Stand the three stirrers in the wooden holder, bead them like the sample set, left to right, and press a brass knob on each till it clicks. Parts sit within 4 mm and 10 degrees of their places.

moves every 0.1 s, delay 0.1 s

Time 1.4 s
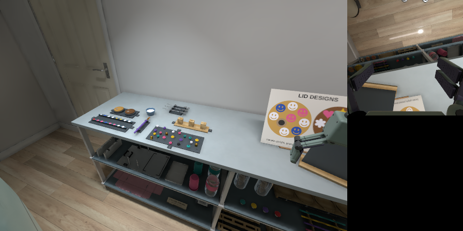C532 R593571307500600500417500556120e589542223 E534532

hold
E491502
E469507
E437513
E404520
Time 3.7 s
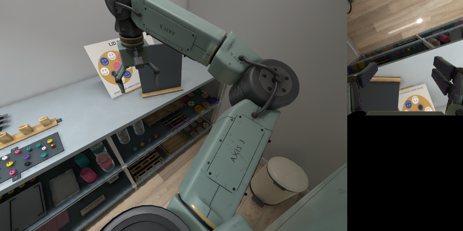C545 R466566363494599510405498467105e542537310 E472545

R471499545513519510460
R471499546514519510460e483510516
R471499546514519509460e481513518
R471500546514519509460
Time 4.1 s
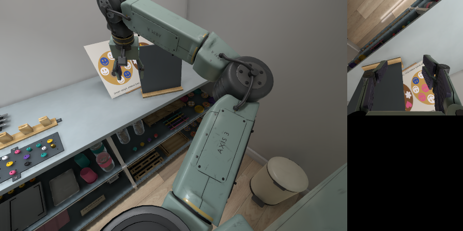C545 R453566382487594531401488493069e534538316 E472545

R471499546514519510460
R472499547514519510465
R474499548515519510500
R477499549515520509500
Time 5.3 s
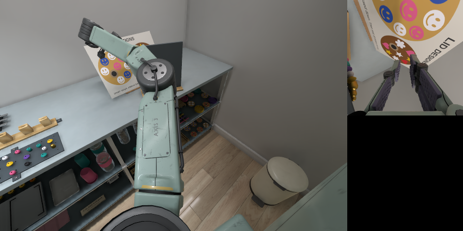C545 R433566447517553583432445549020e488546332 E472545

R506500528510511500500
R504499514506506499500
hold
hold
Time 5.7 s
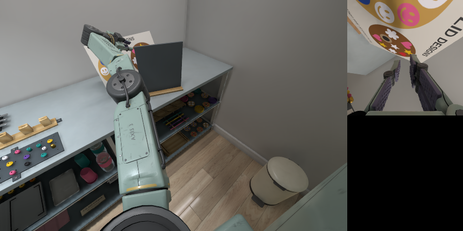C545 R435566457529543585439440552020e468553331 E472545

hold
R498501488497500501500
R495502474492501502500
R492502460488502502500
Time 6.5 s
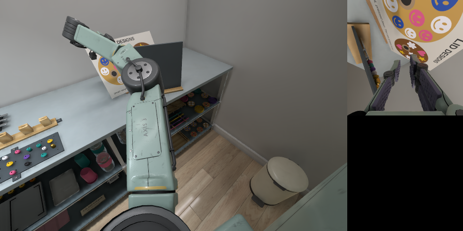C545 R430568432530563571443452567020e479545331 E472545

R507517449481503504500
R515523453481504504500
R523527458481504505500
R531531465481503505500
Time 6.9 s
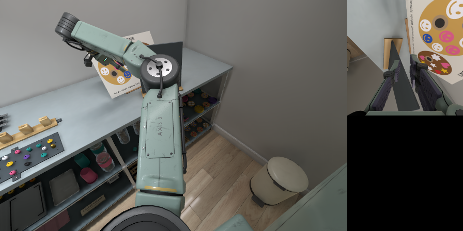C545 R435576411529581552448468579020e490543331 E472545

R536531472482503505500
R540530479482504506500
R544529486483503507500
R546528493483503507500e534510494
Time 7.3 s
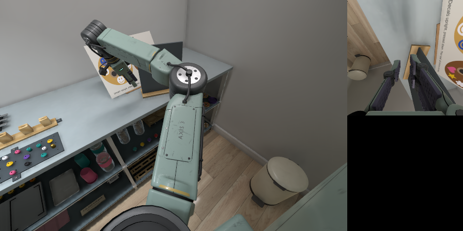C545 R451589400523593529454484587020e507548331 E472545

R545525499485503507500e526507495
R536519501488502506500
R526514500491502504500
R513507500
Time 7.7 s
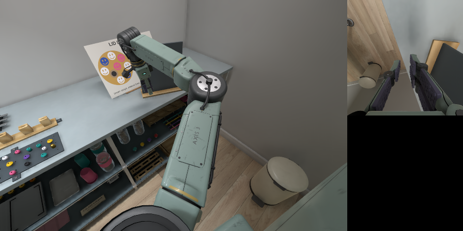C545 R468599399515598509458498591020e520553328 E472545

hold
hold
hold
hold
B501503501
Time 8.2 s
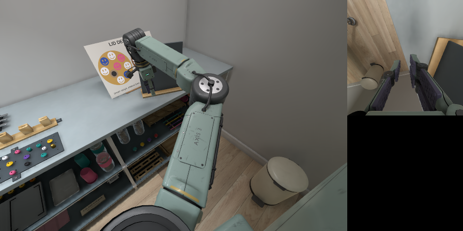C545 R470600399514599507459500591020e521554328 E472545

B503506501
B504510502
R499500500499500500500 B505513503
R500500500 B506517504
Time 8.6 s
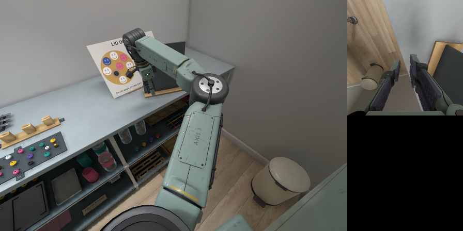C545 R470600399514599507459500591020e522554328 E472545

B507519504
B509522505
B510525506
B511528506
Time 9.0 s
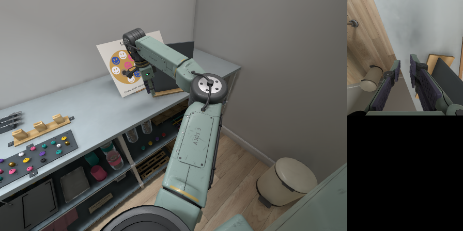C545 R470600399514599506459500591020e522554329 E472545

B511530507
B512532507
B513535508
B515537509
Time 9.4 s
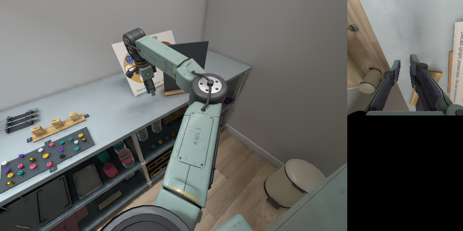C545 R470600399514599506459500591020e523554329 E472545

B515538509
B516540509
B516542509
B516543510
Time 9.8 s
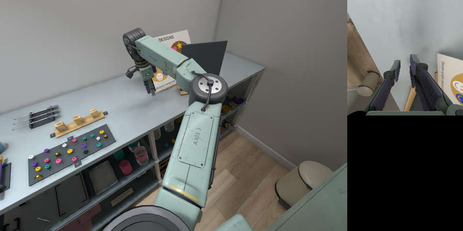C545 R470600399514599506459500591020e523554329 E472545

B516543510
B517544510
B517545510
B518546510
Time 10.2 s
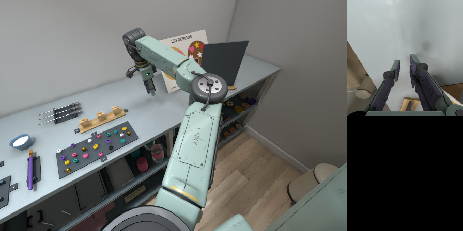C545 R470600399514599506459500591020e524554329 E472545

B517545510
B517545510
B517545510
B518545510
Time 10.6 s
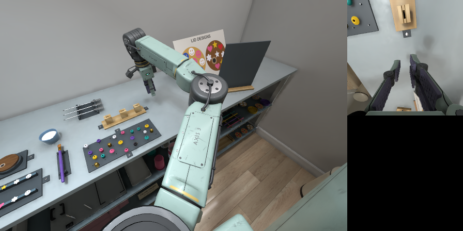C545 R470600399514599506459500591020e524554329 E472545

B517543510
B516542510
B515540509
B515538509
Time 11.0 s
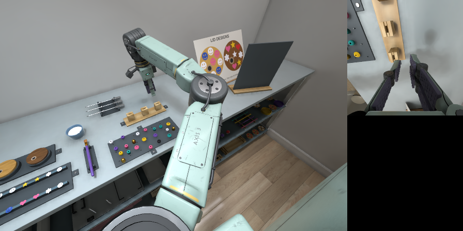C545 R470600399515599506459500591020e523554329 E472545

B515538509
B513535508
B512533507
B512531507
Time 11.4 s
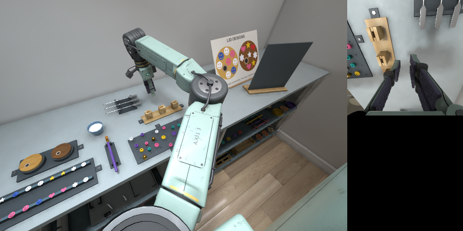C545 R470600399514599506459500591020e523554329 E472545

B511527506
B510525506
B508522505
B507520504
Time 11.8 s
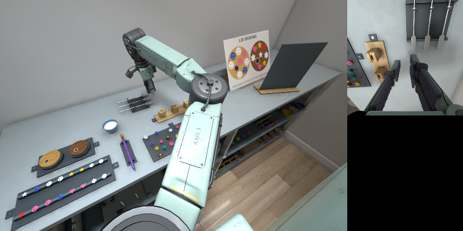C545 R470600399514599506459500591020e522554329 E472545

B507517504
B506513503
B504509502
B502506501
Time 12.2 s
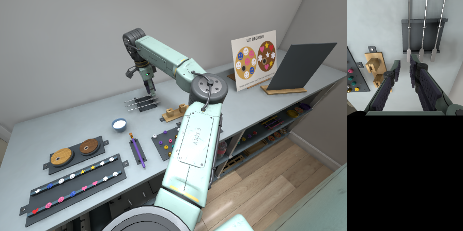C545 R470600399515599506459500591020e521554328 E472545

B501504501
hold
hold
hold
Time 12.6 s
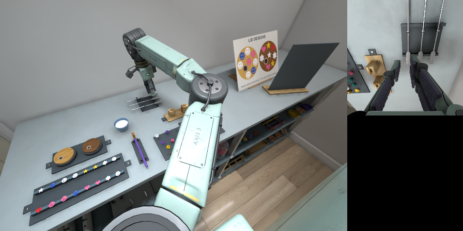C545 R470600399514599506459500591020e521554329 E472545

R497507500
R492516499500499500500
R488524499
R487528499500498500500
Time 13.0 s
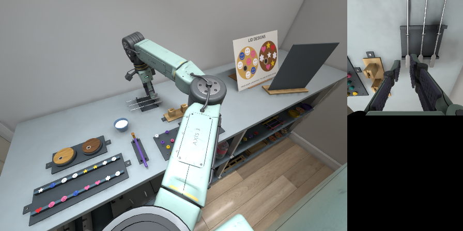C545 R468604399514599506458500591020e520556329 E472545

R489524499
R492516499
R495508499
hold
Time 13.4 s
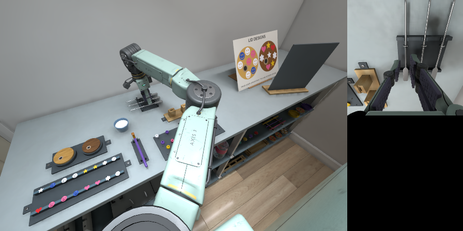C545 R464613399514599506457501590020e518560330 E472545

R500500500
hold
R500501500500500500493
R500507500
R499513501
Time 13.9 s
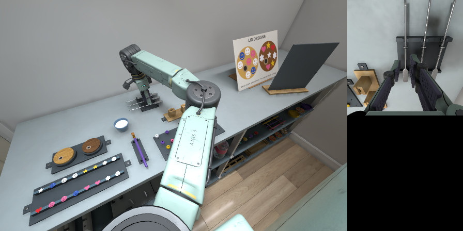C545 R464614399514599507457500590019e518561331 E472545

R499515501500501500500
R500514500
hold
R500502500
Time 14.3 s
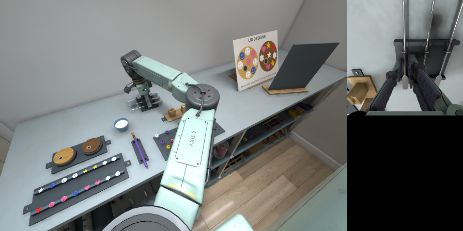C545 R463620399515599506457501590013e518563331 E472545

hold
hold
R500500500500500500487
hold
hold
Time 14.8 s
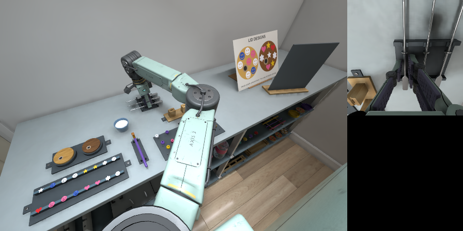C545 R463620399515599506457500591012e518564331 E472545

hold
hold
hold
hold
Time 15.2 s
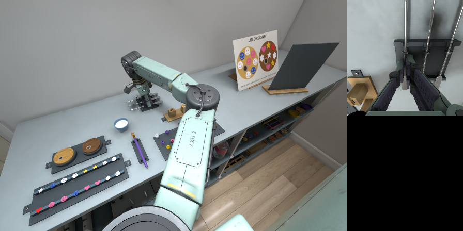C545 R463620399515599506457500591003e518564331 E472545

hold
R503494500500502502500
R508485500500505506500
R518477498500512515500
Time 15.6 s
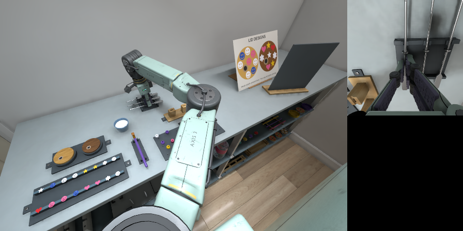C545 R464618399512599506460499591003e519563331 E472545

R531473497500521525500
R541471497499527531500
R544471497498529534500
R543473497498529534500
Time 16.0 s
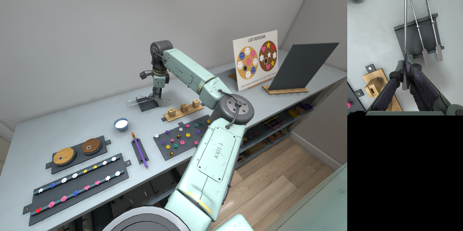C545 R478607398477597508493490599003e538566322 E472545

R544475498499529534500
R545478498503528532500
R547481499510528530500e539551443
R549485499516528528500
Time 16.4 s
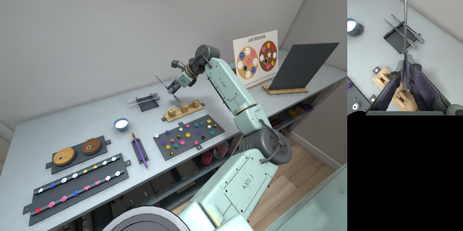C545 R497596397442576528538495592003e559580303 E472545

R552488499520529527500
R551491499522529525500
R550494499522529524500
R543499498518524521500
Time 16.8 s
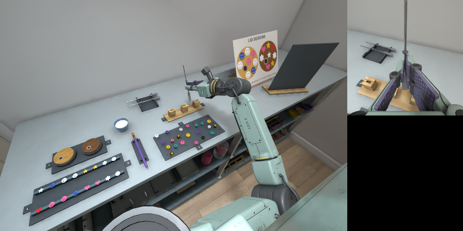C545 R519591397441537572576494565003e568606276 E472545

R528507498511515513500
R513510500505508506500
R505506500502503502500
hold
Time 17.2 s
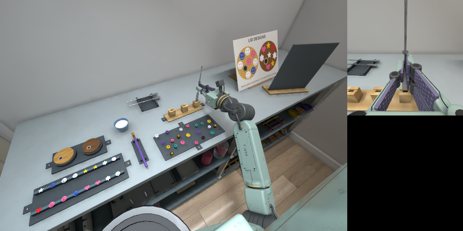C545 R530593396453515587588500548003e562625263 E472545

R500500500
hold
R499501501
R499504501
R500507501
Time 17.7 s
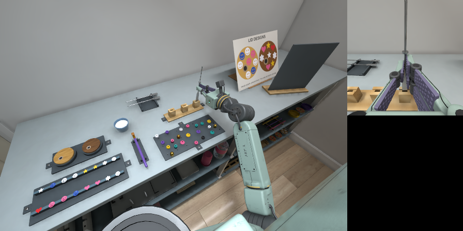C545 R530594396453516587588500548003e561626263 E472545

R500509501
R500512500
R500516500
R500518500
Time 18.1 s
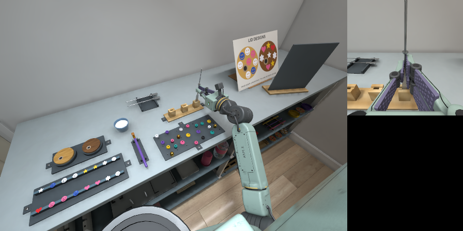C545 R530597396453516587588500548003e560628262 E472545

R500518500
R500514500
R500507500
hold
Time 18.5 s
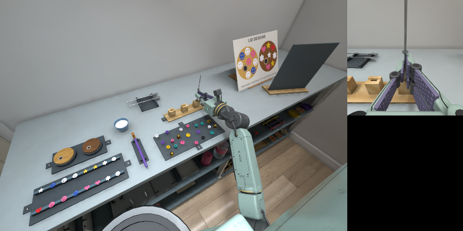C545 R530605396453515587588500548003e557632260 E472545

hold
R500501501500500500514
hold
hold
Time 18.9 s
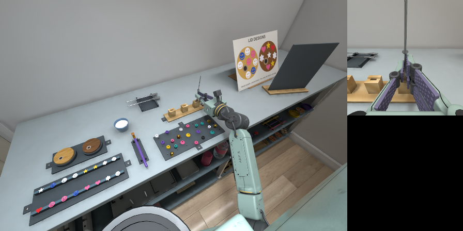C545 R530605396453515587588500548006e557633261 E472545

hold
hold
hold
R502498494499499499500
